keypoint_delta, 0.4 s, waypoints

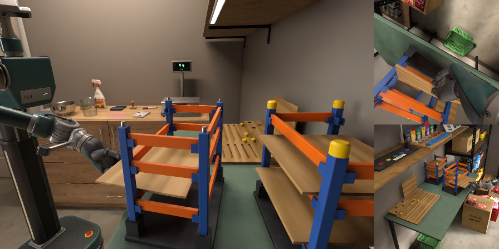R -182 275 526, 95 -19 -27, 19 98 -1, 0, tips 14 38 124, 23 52 124, 6 54 124, -11 43 56, -22 42 51. Base. Camera 400, -1 31 95, 100 2 0

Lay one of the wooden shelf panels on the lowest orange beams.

R514500496499500501499500500t508548467i494478487m498476484r500500500l501499501 B500500500
